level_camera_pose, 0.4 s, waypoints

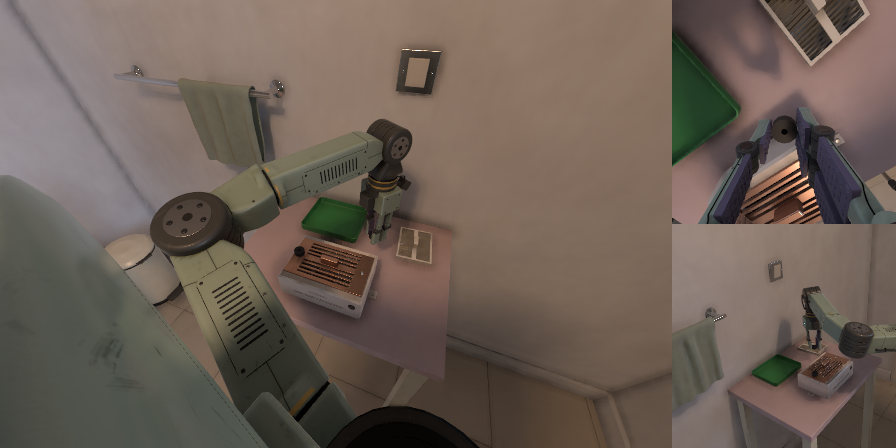R 101 448 451, 0 100 -1, 51 -1 -86, 25. Base. Camera 556, 0 68 73, 100 0 0
R525612363500600499551499414025 B500500500

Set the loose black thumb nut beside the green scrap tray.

R527628368500600500507500400023
